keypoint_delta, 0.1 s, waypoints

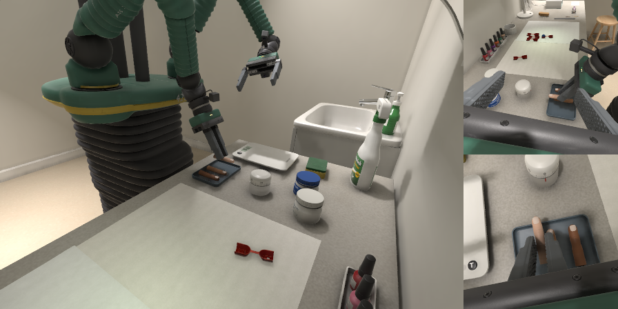R -19 313 687, 43 87 -26, -51 0 -86, 16. L 85 99 797, -27 48 -84, -87 26 42, 110. Camera 379, 2 41 91, 100 -4 0

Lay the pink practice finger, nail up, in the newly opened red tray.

R497491406501498505511498511 L500500499500500501500500501
